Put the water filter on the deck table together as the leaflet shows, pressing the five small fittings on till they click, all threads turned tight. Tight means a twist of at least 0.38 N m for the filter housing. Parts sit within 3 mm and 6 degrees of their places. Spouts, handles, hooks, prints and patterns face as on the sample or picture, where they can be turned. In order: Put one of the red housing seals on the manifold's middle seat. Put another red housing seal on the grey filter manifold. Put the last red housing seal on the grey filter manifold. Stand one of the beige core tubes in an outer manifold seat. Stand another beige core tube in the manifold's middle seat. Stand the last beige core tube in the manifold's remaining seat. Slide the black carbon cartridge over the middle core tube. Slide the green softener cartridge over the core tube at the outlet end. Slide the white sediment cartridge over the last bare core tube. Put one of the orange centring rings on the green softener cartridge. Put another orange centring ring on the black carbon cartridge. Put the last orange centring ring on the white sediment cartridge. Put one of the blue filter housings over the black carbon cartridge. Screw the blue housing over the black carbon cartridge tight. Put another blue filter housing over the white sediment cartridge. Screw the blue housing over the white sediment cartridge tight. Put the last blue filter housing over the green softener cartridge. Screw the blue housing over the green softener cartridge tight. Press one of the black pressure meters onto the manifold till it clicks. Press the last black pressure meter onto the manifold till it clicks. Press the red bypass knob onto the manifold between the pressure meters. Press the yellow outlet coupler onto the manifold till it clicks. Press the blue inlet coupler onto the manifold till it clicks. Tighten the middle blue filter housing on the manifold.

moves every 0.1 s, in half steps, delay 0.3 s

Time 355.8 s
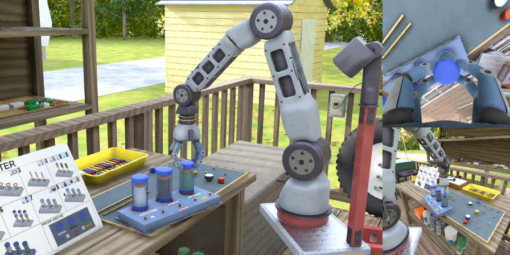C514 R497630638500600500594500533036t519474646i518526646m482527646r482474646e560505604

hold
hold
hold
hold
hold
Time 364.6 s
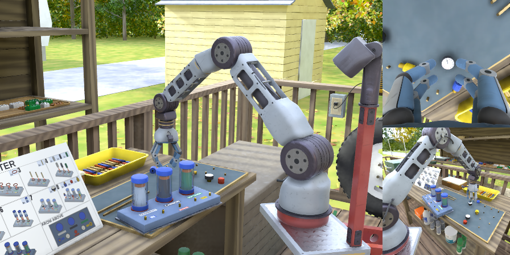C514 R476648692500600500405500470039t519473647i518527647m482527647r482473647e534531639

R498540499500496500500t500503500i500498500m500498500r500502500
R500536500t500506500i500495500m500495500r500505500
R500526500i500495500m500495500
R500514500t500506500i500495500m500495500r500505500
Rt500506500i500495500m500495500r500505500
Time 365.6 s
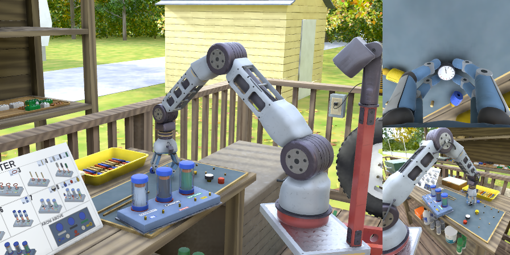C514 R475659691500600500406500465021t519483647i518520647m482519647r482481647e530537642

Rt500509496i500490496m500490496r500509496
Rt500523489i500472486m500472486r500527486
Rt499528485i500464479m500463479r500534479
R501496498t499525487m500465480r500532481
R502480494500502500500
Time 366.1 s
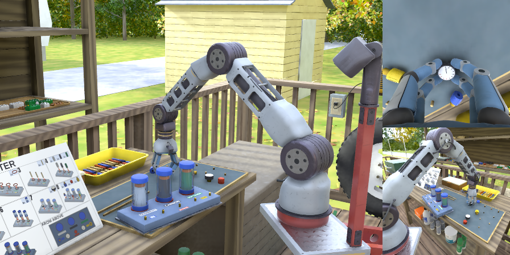C514 R475659691500600500406500465015t519485647i518517647m482517647r482485647e530537642

R505458489i500467481m500467481
R512438474500506500500
R517424459500510500500
R523412444500512500500
R527406437500514500500t498524486i500465479m500465479r500534480
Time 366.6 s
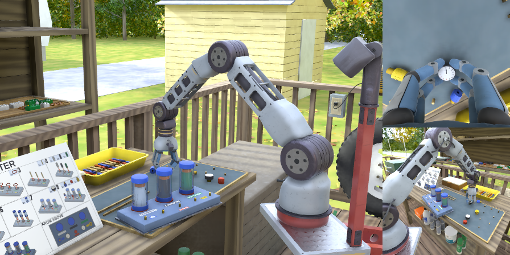C514 R475655690500600500406500466008t520490646i518514646m482514646r482487645e531534640

R528404435500514500500t498526485i500463477m500463477r500535478
R529406433498514499500t498529482i500459473m500459473r500539474
R531414426498514499500t498531479i500456468m500456468r500542469
R536430417498516499500
R540458403498516499500i500457469m500457469
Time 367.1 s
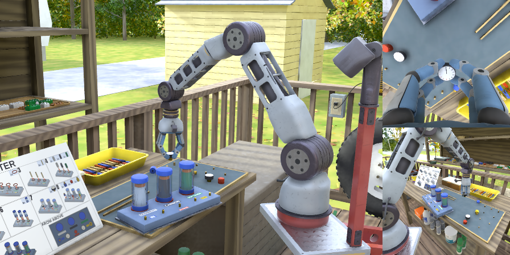C514 R481632676499600501403500476008t520490646i518514646m482514646r482488645e544518625

R545484394498516499500r500542470
R546498391500514500500
R548500391500514500500
R548500391498514499500
R545504393498514499500
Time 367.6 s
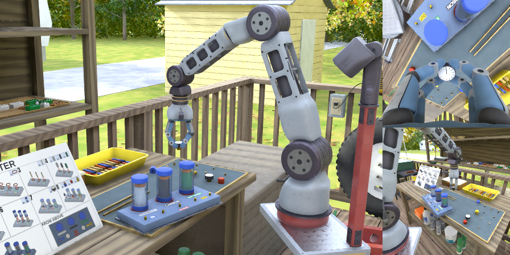C514 R490617655499600500401499489006t520491645i518513646m482513645r482488645e560506608

R540526403498516499500
R532552422498516499500
R518572455498514499500
R507576485498512499500
R500562500
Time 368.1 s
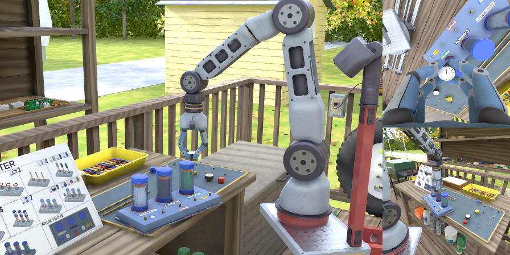C514 R502617627499600501400499502006t520491645i518513646m482513645r482488645e575501594

R500538500500504500500
R500516500
R500508500
hold
hold
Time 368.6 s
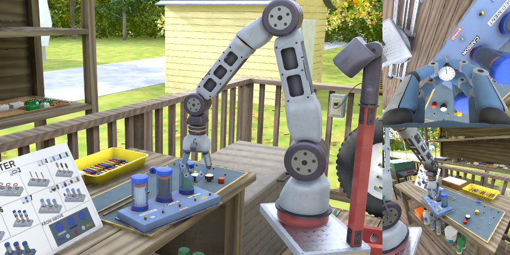C514 R506635619500600500401500513006t520491645i518513646m482513645r482488645e566503597

hold
hold
hold
R500516500500496500500
R501534498500492500500
R499544498500492500500
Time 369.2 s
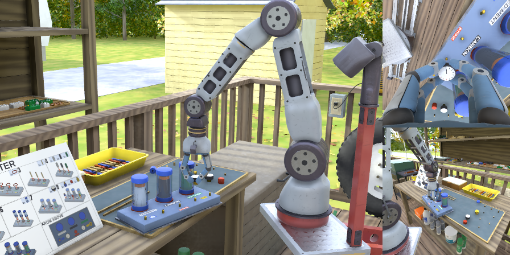C514 R506636619500600500401500513006t520491645i518513646m482513645r482488645e566503597

R499542498500494500500
R500536500
R500526500
hold
R500504500
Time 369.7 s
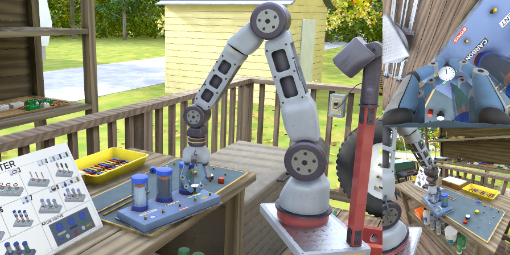C514 R506645618500600500400500508006t520491645i518513646m482513645r482488645e559505599

hold
R500500500
hold
R500504500
R500508500
R500510500
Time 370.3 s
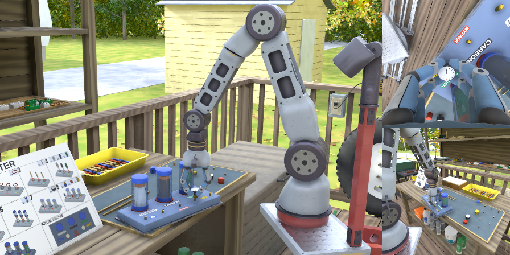C514 R506648618500600500400500508006t520491645i518513646m482513645r482488645e555506600

R500510500
R500510500
R500510500
hold
hold
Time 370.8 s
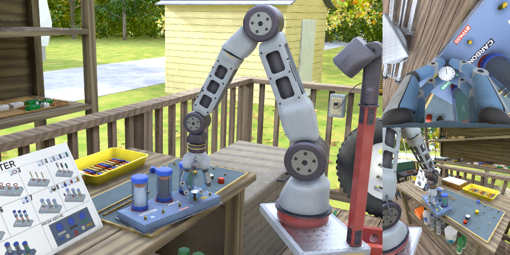C514 R506650618500600500400500508006t520491645i518513646m482513645r482488645e554507601

hold
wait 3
R500504500
R500508500
R500510500
R500516500
